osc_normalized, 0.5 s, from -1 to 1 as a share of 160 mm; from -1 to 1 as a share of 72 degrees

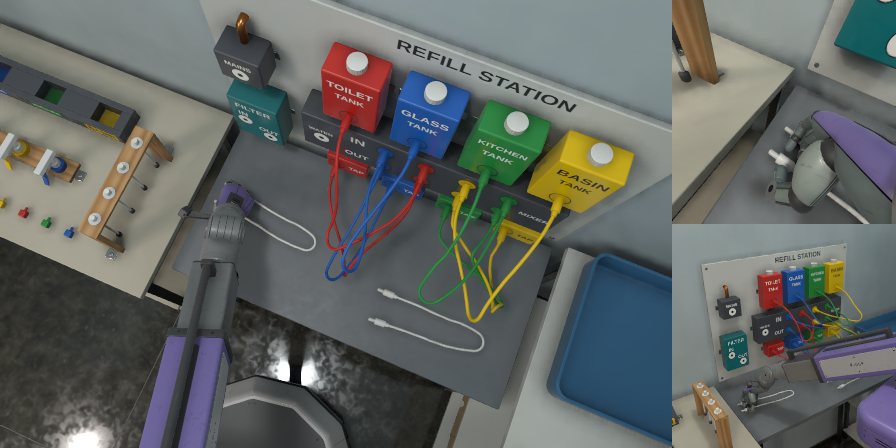R 680 181 749, -8 37 -93, 98 -12 -13, 7, tips 18 29 104, 18 67 105, 7 35 82, -8 30 75, -18 31 68. Base. Camera 377 -174 2017, 25 6 -97, 23 -97 -1

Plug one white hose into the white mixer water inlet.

[0.189, -0.109, 0.116, 0.136, -0.060, 0.098, 0.85, 0.000, 0.000, 0.000, 0.000, 0.000, 0.000, -0.001, 0.006, 0.020, 0.001, 0.005, 0.017, -0.003, 0.005, 0.006, 0.000, 0.000, 0.000]
